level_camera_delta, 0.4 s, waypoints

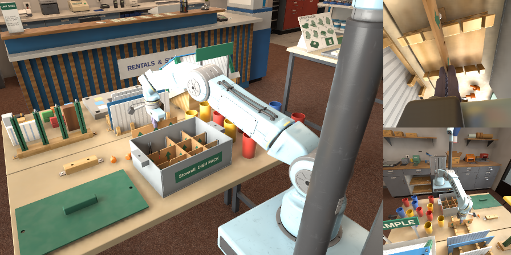R -176 589 1066, -1 100 3, 54 3 -84, 2. Base. Camera 661, -1 50 87, 100 3 0

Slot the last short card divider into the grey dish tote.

R504383487501493501498
